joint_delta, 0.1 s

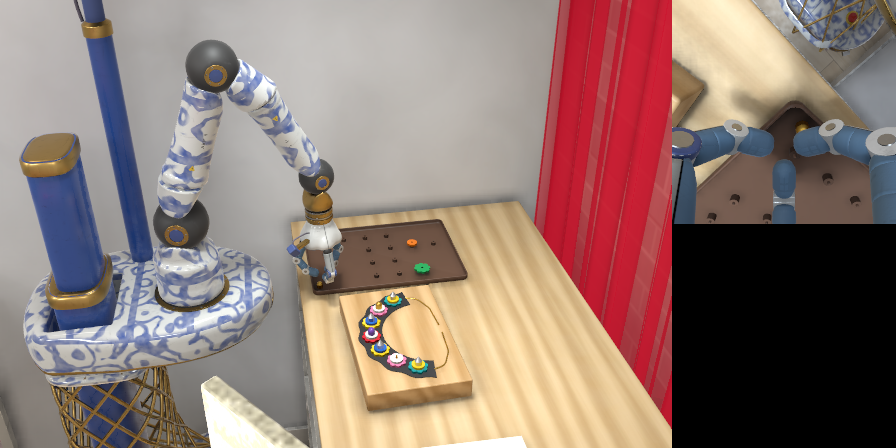R joints 7 11 17 141 -8 28 -89, 347 40 887, 1 -1 -100, -26 97 -1, 18, tips 0 -17 132, 15 8 133, -15 9 132. Torso joints 521. Base. Camera 245 -1366 1871, 8 85 -52, 99 -12 -4

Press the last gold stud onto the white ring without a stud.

R478511507506499485529500t500501500i499500499m500500500 B500500500
